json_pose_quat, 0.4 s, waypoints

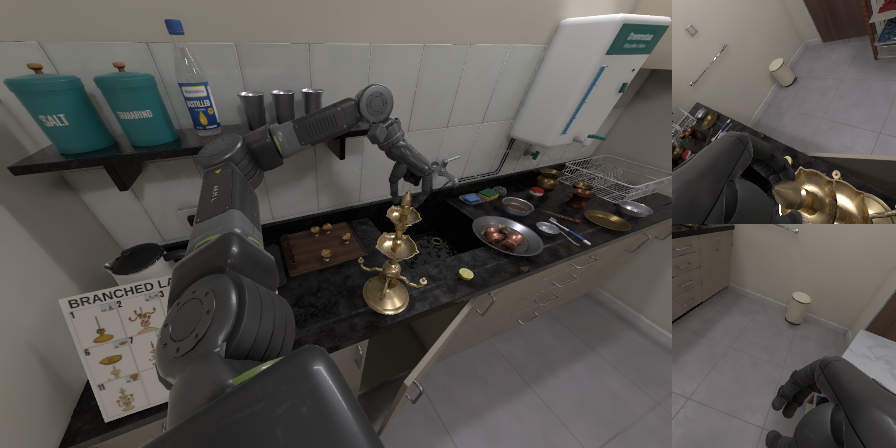R 96 -732 221, 9 32 -94, 96 -27 0, 19, tips 15 30 124, 23 64 125, 7 64 125, -10 40 66, -22 39 59. L 426 369 382, -2 1 -100, -72 70 2, 27, tips 13 -27 124, 24 -69 126, 7 -69 125, -10 -42 57, -22 -40 51. Base. Head 57 38. Camera 36 71 667, 43 66 -62, 84 -54 0
{"right": {"position": [0.096, -0.732, 0.221], "rotation": [0.101, -0.787, -0.594, -0.135], "gripper": 0.019, "thumb": [0.015, 0.030, 0.124], "index": [0.023, 0.064, 0.125], "middle": [0.007, 0.064, 0.125], "ring": [-0.010, 0.040, 0.066], "little": [-0.022, 0.039, 0.059]}, "left": {"position": [0.426, 0.369, 0.382], "rotation": [0.006, 0.389, -0.921, -0.007], "gripper": 0.027, "thumb": [0.013, -0.027, 0.124], "index": [0.024, -0.069, 0.126], "middle": [0.007, -0.069, 0.125], "ring": [-0.010, -0.042, 0.057], "little": [-0.022, -0.040, 0.051]}, "base": [0.000, 0.000, 0.000], "head": [0.998, 0.663]}

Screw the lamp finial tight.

{"right": {"position": [0.097, -0.733, 0.221], "rotation": [0.101, -0.785, -0.597, -0.133], "index": [0.023, 0.063, 0.125], "middle": [0.006, 0.064, 0.125], "ring": [-0.010, 0.040, 0.065]}, "left": {"position": [0.426, 0.367, 0.383], "rotation": [0.002, 0.712, -0.702, -0.002], "gripper": 0.026, "thumb": [0.014, -0.027, 0.124], "index": [0.024, -0.068, 0.126], "middle": [0.007, -0.067, 0.125], "little": [-0.021, -0.040, 0.051]}, "base": [-0.001, 0.000, -0.001]}
